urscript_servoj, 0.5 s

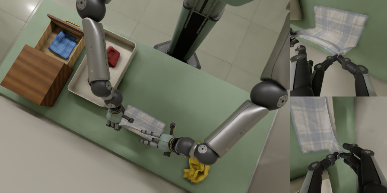R joints 60 25 -75 64 -50 -29 110, 703 -125 924, 41 14 -90, 91 -2 41, 0, tips 0 -7 142, 23 19 146, 0 10 143, -23 20 146. L joints 57 19 -57 49 -62 -16 17, 698 96 938, 23 -39 -89, -8 90 -42, 0, tips 0 5 142, 23 -89 140, 0 -6 148, -23 -78 145. Torso joints 909. Base. Camera 622 -5 1783, -12 -6 -99, -46 89 0
servoj([1.0393, 0.4281, -1.3142, 1.1257, -0.8667, -0.5011, 1.9226]) # right
rq_move(255) # right
set_thumb([0.000, -0.007, 0.142]) # right
set_index([0.023, 0.019, 0.146]) # right
set_middle([0.000, 0.010, 0.143]) # right
set_ring([-0.023, 0.020, 0.146]) # right
servoj([0.9993, 0.3279, -1.0013, 0.8549, -1.0741, -0.2876, 0.2945]) # left
rq_move(255) # left
set_thumb([0.000, 0.005, 0.142]) # left
set_index([0.023, -0.089, 0.140]) # left
set_middle([0.000, -0.006, 0.148]) # left
set_ring([-0.023, -0.078, 0.145]) # left
set_torso([0.909])
set_base([0.000, 0.000, 0.0000])

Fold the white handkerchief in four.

servoj([0.9966, 0.4008, -1.3266, 1.0681, -0.8568, -0.4925, 1.8973]) # right
set_thumb([0.000, 0.003, 0.137]) # right
set_index([0.023, 0.020, 0.146]) # right
set_middle([0.000, -0.004, 0.137]) # right
set_ring([-0.023, 0.020, 0.147]) # right
servoj([0.9927, 0.2783, -1.0618, 0.7558, -1.0730, -0.2621, 0.1971]) # left
set_thumb([0.000, -0.016, 0.129]) # left
set_middle([0.000, 0.036, 0.116]) # left
